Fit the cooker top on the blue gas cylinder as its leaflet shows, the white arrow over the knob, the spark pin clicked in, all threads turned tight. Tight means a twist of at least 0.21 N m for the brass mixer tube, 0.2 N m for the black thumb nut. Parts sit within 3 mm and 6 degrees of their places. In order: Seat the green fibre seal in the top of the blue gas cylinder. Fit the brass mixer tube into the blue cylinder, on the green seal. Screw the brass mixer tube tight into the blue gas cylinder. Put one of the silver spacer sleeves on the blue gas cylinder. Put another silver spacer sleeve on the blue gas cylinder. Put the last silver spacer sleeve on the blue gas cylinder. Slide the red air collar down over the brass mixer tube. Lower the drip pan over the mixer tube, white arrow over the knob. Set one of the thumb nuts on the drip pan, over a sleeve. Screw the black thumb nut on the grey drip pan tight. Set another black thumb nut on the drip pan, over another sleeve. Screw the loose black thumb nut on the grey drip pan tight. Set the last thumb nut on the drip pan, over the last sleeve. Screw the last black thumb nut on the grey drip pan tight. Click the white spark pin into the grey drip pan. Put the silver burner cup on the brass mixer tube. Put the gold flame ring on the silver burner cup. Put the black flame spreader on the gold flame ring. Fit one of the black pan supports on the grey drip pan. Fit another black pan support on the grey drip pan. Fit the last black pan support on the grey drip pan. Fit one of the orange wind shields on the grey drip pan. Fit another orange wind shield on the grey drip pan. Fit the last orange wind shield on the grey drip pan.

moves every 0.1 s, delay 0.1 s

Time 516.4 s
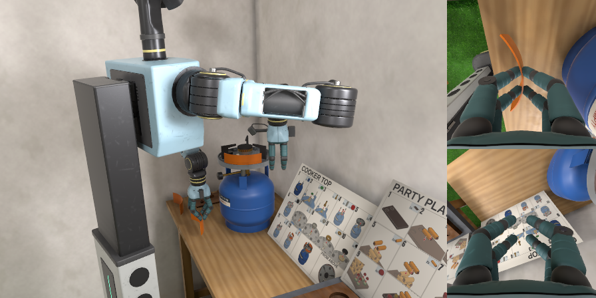C518 R537603532500600505509495599015t519484631i519515631m481515631r481485631e559542455 L467665577501600500594499533000t519507630i519494631m481495631r481507630e426559621

L482428524500499500500
L482427534500493501500
L482430542500485501500
L485433548500472501500
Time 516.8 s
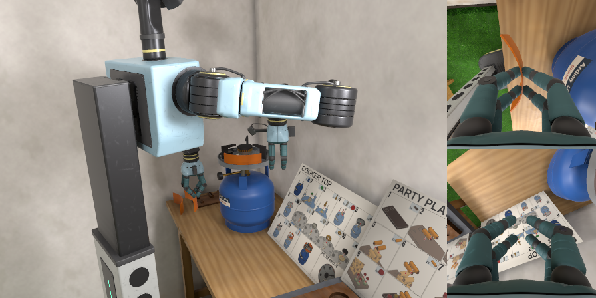C518 R537603532500600505509495599015t519484631i519515631m481515631r481485631e559542455 L462642586501600500593499536000t519507630i519494631m481495631r481507630e406545624

L489437551500461500500
L498439548500452500500
L506441542500448500500
L516443533500446501500
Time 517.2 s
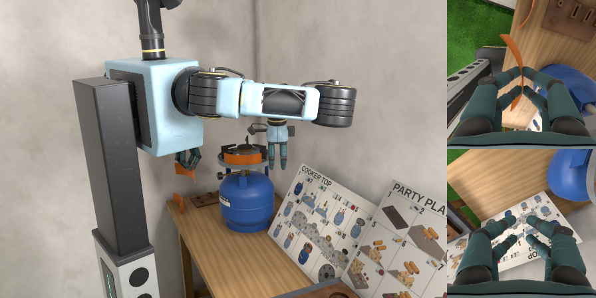C518 R537603532500600505509495599015t519484631i519515631m481515631r481485631e559542455 L458621602501600500569499572000t519507630i519494631m481495631r481507630e388537617

L525445525500445501500
L533448516500445501500
L539450509500445500500
Re500501500 L545453503500446500500e544487517
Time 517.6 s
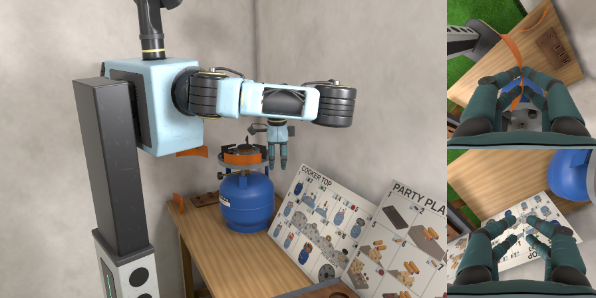C518 R537603532500600505509495599015t519484631i519515631m481515631r481485631e559542455 L466604610500600500515500599000t519507630i519494631m481495631r481507630e393535620

L550457498500446500500
L556467496500448500500
L558480494500450500500
L548503494500458500500
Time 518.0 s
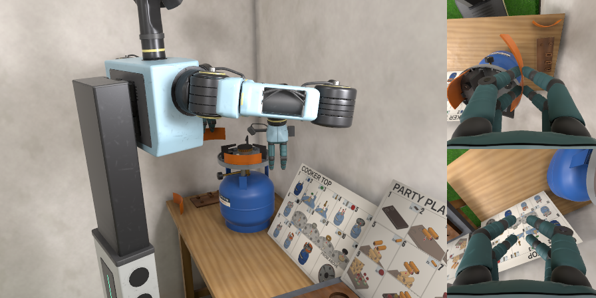C518 R537603532500600505509495599015t519484631i519515631m481515631r481485631e559542455 L483591611499600500456500590000t519507630i519494631m481495631r481507630e410530625

L534522495500467499500
L518530497501477499500
L507527499501485499500e512505500
L501518499500492499500
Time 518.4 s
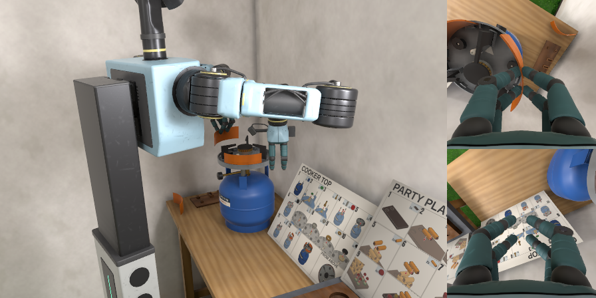C518 R537603532500600505509495599015t519484631i519515631m481515631r481485631e559542455 L494596610499600500426499567000t519507630i519494631m481495631r481507630e421532626

L499509499
hold
hold
Lt500486493r500478487
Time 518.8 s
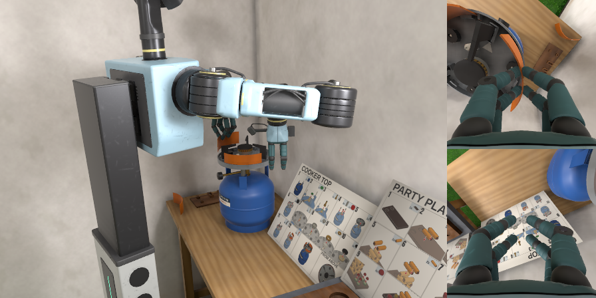C518 R537603532500600505509495599015t519484631i519515631m481515631r481485631e559542455 L494600610500600500423500564000t519507630i519494631m481495631r481507630e421532626

hold
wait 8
L499503498500500499500
L500508498
L500511498499501498500
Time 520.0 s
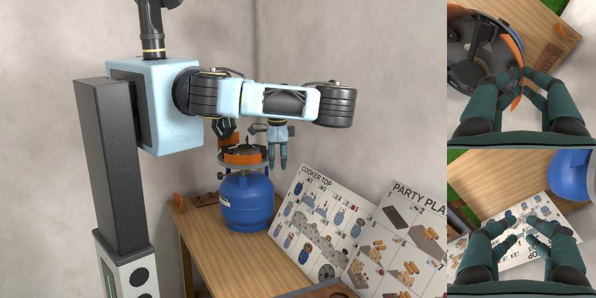C518 R537603532500600505509495599015t519484631i519515631m481515631r481485631e559542455 L494600610500600500423500564000t519507630i519494631m481495631r481507630e420532626

L500512499499501498500
L500510499
L499507499
L499505499500500499500
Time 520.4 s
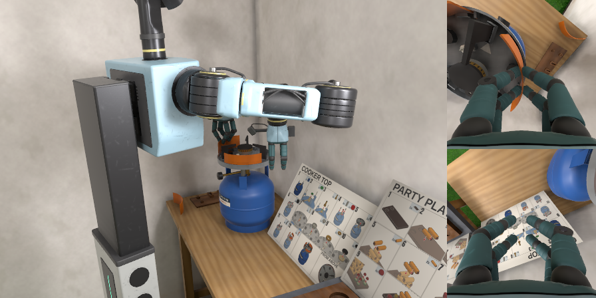C518 R537603532500600505509495599015t519484631i519515631m481515631r481485631e559542455 L495605610502600499424502565000t519507630i519494631m481495631r481507630e420534626

L498503500
hold
L497501501
L498502500
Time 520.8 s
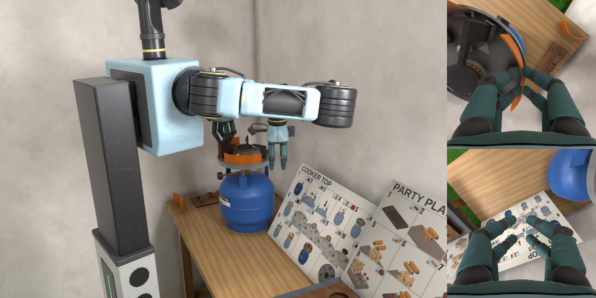C518 R537603532500600505509495599015t519484631i519515631m481515631r481485631e559542455 L494606610503600499424503565000t519507630i519494631m481495631r481507630e420534626

L499503500
L499504499
L499505499
L499505498
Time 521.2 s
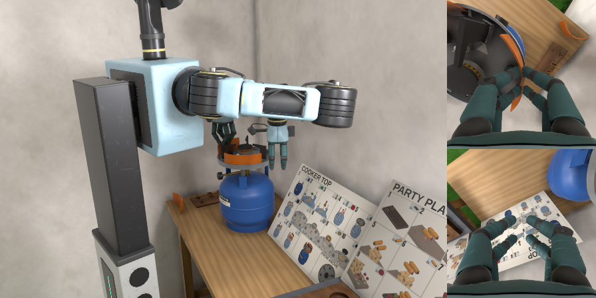C518 R537603532500600505509495599015t519484631i519515631m481515631r481485631e559542455 L494607611503600499424503565000t519507630i519494631m481495631r481507630e420535626

L499504498
hold
L499501499t500487494i500524486
hold
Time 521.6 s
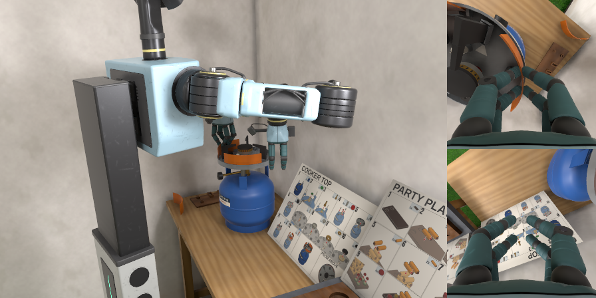C518 R537603532500600505509495599015t519484631i519515631m481515631r481485631e559542455 L494608610503600499424503565000t519507630i519494631m481495631r481507630e420535626

hold
Lt500493497i500513494m500512494r500488494
Lt500500499i500499500m500499500r500499500
Lt500502500i500498500m500498500r500502500
L500499499t500504500i500496500m500496500r500504500
L500493499t500507501i500493500m500492500r500507500
L499485500500499500500t500507501i500492500m500492500r500508500
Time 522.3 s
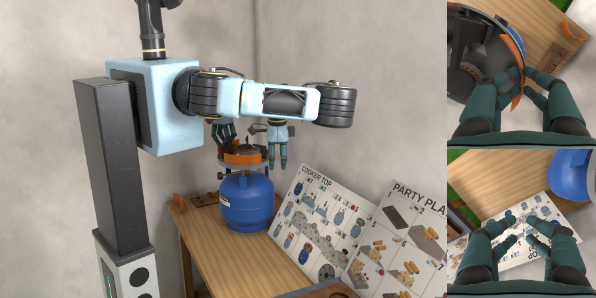C518 R537603532500600505509495599015t519484631i519515631m481515631r481485631e559542455 L494608610503600499424503565005t519511631i519490631m481490631r481511631e420535626

L494477502500496500500t500504500i500495500m500495500r500504500
L487476504500492500500r500501500
L473489511500487500500
L459506517500483501500
